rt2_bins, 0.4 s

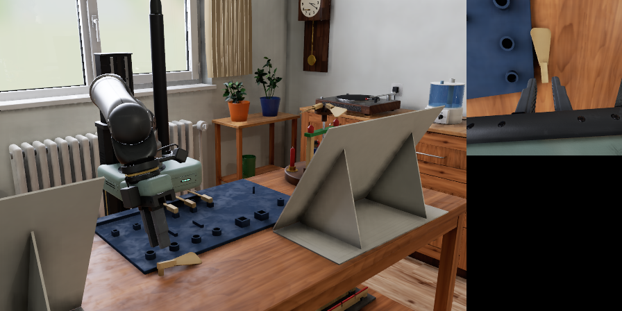R 719 -316 63, 26 7 -96, 96 7 26, 22. Base. Camera 1387 -678 431, -75 61 -26, 63 77 -1

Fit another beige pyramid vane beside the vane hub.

0 130 128 120 127 128 126 204 128 128 128
